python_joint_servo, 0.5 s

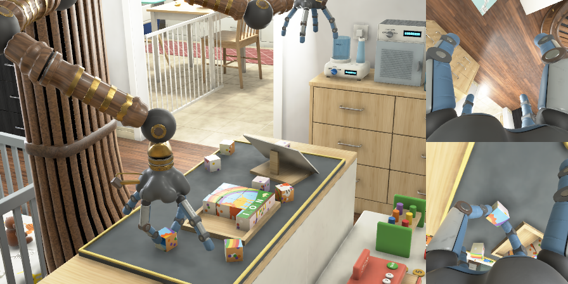R joints 75 89 -124 101 82 -57 -45, 549 -541 54, -1 0 -100, 30 95 0, 37, tips 0 -29 178, 142 0 160, 0 28 179, -142 0 160. L joints 14 66 60 81 -58 -113 9, 574 755 290, 0 0 -100, 0 -100 0, 195, tips 0 110 179, 110 0 179, 0 -110 179, -110 0 179. Torso joints 463. Base. Camera 1180 -1656 801, -38 85 -37, 92 39 -4
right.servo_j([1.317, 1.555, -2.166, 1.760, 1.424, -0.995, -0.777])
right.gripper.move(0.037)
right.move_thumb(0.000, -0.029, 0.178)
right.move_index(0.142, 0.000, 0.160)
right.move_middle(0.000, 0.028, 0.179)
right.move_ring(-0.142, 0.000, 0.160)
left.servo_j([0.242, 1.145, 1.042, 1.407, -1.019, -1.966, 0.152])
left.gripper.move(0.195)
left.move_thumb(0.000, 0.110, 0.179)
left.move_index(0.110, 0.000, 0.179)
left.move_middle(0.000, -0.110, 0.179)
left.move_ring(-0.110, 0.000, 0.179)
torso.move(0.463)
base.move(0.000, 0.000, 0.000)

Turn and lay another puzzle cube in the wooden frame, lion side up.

right.servo_j([1.325, 1.619, -2.127, 1.813, 1.474, -1.032, -0.705])
right.gripper.move(0.021)
right.move_thumb(0.000, -0.024, 0.178)
right.move_index(0.132, 0.000, 0.168)
right.move_middle(0.000, 0.022, 0.177)
right.move_ring(-0.133, 0.000, 0.168)
left.servo_j([0.241, 1.141, 1.044, 1.407, -1.015, -1.962, 0.154])
torso.move(0.466)
